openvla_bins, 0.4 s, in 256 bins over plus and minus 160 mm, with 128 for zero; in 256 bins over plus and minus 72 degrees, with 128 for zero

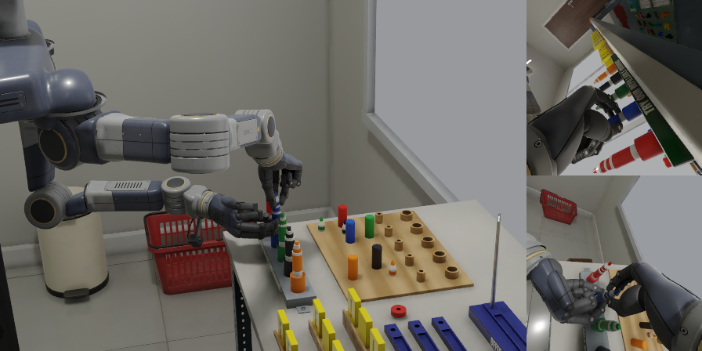R 26 52 1797, 4 91 40, 43 -38 82, 7, tips 15 36 124, 25 58 125, 5 57 125, -10 41 58, -21 40 53. L 24 100 1822, 100 -2 8, -8 -40 91, 12, tips 15 -33 124, 24 -60 125, 6 -61 125, -10 -43 56, -22 -41 51. Base. Camera 905, -4 -91 -41

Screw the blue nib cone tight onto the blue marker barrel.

127 128 130 130 175 149 0 128 128 128 128 128 128 128 128 128 128 129 127 128 128 128 128 128 128 128 128 128 1 128 128 128 128 128 128 128 128 128 128 128 128 128 128 128 128 128 128
